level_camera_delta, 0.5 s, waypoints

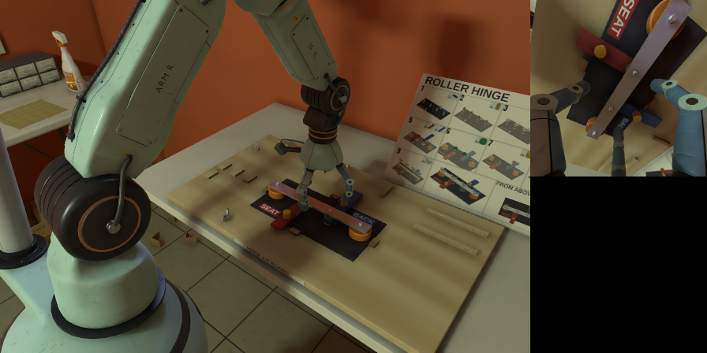R 104 560 724, -1 100 -1, 66 2 75, 99, tips 0 -53 146, 51 30 147, -52 30 146. Base. Camera 650, -2 57 82, 100 4 0

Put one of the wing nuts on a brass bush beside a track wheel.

R478492500500497500471t500511500i485491500m517490500
